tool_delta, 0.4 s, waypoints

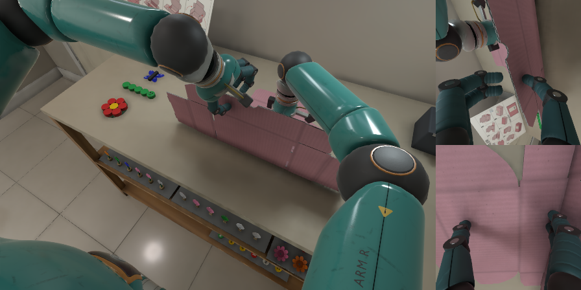R 156 543 421, 0 100 0, -50 0 -86, 126, tips 0 -75 146, 12 74 147, -12 74 147. L 26 346 384, 35 80 49, -67 58 -47, 31, tips 0 32 146, 12 -16 126, -12 -16 126. Base. Camera 1320, -4 81 58, 100 4 0

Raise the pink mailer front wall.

R501501512499500500491t500502500i500497500m500495501 L510527492496501500523t500518501i500492503m500492503 B500500500
